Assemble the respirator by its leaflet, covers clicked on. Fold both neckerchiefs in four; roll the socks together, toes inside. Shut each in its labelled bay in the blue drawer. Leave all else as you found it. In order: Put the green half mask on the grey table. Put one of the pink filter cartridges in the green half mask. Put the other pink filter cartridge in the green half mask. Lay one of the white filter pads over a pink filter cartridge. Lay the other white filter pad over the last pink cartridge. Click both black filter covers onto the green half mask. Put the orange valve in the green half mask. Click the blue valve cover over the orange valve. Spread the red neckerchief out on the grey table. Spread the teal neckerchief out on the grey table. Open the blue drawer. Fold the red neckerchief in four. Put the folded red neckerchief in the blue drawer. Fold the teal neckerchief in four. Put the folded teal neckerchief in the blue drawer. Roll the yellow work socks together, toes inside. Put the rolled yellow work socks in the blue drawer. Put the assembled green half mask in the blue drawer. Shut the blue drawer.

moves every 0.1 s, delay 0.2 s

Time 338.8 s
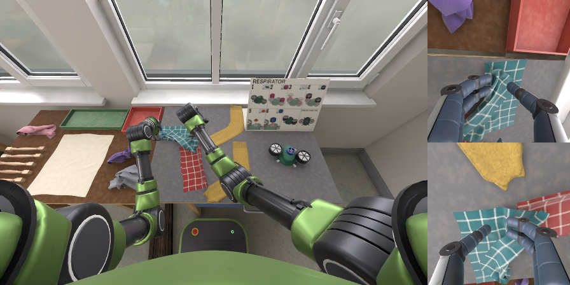C557 R473675379500600497500497400026t500478645i512521646m488520646e522635293 L424672376500596530500470596027t500522645i512479646m488478647e442654264 E500557

R503501520 L497500520488500500500
R503502520 L497505524488500500500
R503503520 L497509526488500501500
R503504520 L497510528489500501500
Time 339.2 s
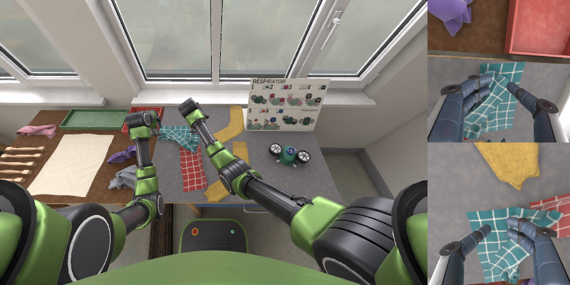C557 R474676387500600497500497400026t500478645i512521646m488520646e521631298 L422673383500599514500486599027t500522645i512479646m488478647e439650277 E500557

R503503518 L498510526490500500500
R503504515 L498509524491500500500
R503502512 L498507519493500500500
R502502509 L498505514494500501500
